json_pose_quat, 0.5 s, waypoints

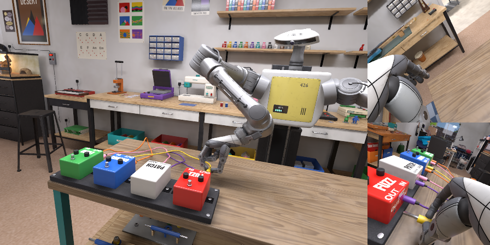R 648 -295 45, 31 -19 -93, -3 -98 19, 0, tips 18 40 123, 19 62 124, 7 48 68, -11 47 60. L 560 378 286, 0 0 -100, -100 0 0, 104, tips 9 10 133, 25 -112 135, 6 -113 135, -11 -113 131. Base. Camera 1285 -189 382, -92 -30 -26, -32 95 5
{"right": {"position": [0.648, -0.295, 0.045], "rotation": [0.097, 0.983, -0.002, 0.158], "gripper": 0.000, "thumb": [0.018, 0.040, 0.123], "index": [0.019, 0.062, 0.124], "middle": [0.007, 0.048, 0.068], "ring": [-0.011, 0.047, 0.060]}, "left": {"position": [0.560, 0.378, 0.286], "rotation": [0.000, -0.707, 0.707, 0.000], "gripper": 0.104, "thumb": [0.009, 0.010, 0.133], "index": [0.025, -0.112, 0.135], "middle": [0.006, -0.113, 0.135], "ring": [-0.011, -0.113, 0.131]}, "base": [0.000, 0.000, 0.000]}

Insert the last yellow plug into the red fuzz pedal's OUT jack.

{"right": {"position": [0.653, -0.295, 0.039], "rotation": [0.097, 0.982, 0.000, 0.160], "thumb": [0.021, 0.056, 0.116], "index": [0.021, 0.049, 0.117], "middle": [0.007, 0.049, 0.066], "ring": [-0.011, 0.048, 0.058]}, "left": {"position": [0.559, 0.378, 0.286], "rotation": [0.001, -0.707, 0.707, 0.001]}}
